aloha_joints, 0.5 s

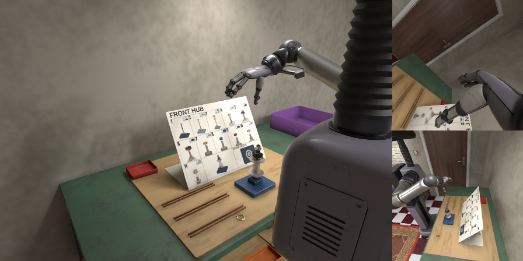R joints 152 92 54 102 -45 -76 -53, 417 -282 360, 23 27 -94, 36 87 34, 81, tips 13 -10 103, 18 89 104, 3 90 105, -11 90 102. Torso joints 842. Base. Camera -14 343 549, 67 -65 -37, -70 -72 -1
[2.656, 1.612, 0.935, 1.780, -0.781, -1.320, -0.919, 1.00, 0.013, -0.010, 0.103, 0.018, 0.089, 0.104, 0.003, 0.090, 0.105, -0.011, 0.090, 0.102, 0.842, 0.000, 0.000, 0.000]

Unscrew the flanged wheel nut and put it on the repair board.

[2.623, 1.748, 0.981, 1.792, -1.108, -1.610, -0.819, 1.00, 0.013, -0.010, 0.103, 0.018, 0.089, 0.104, 0.003, 0.090, 0.105, -0.011, 0.090, 0.102, 0.842, 0.000, 0.000, 0.000]
